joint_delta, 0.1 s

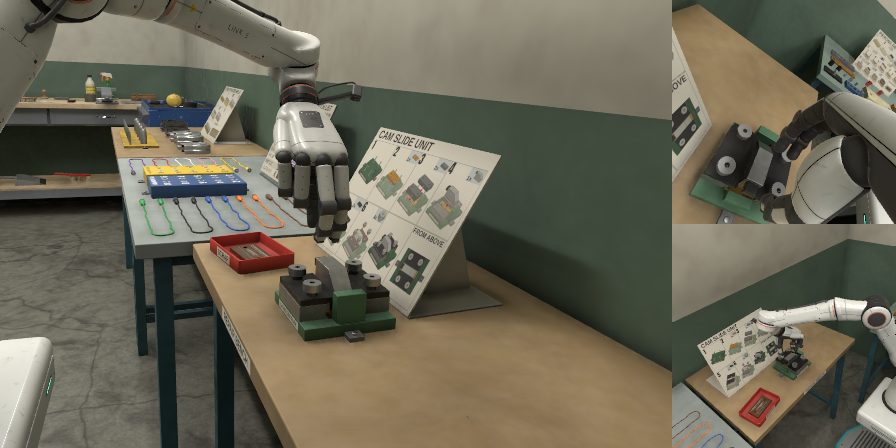R joints -33 28 77 -70 119 87, 587 205 145, 0 1 -100, -2 -100 -1, 60, tips 21 26 176, 33 106 177, 9 108 177, -14 57 93, -30 55 84. Torso joints 457. Base. Camera 316 -655 389, 32 91 -26, 95 -32 4

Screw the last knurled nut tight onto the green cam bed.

R479429588515430489500t500500500i500500500m500500500r500500500l500500500 B500500500
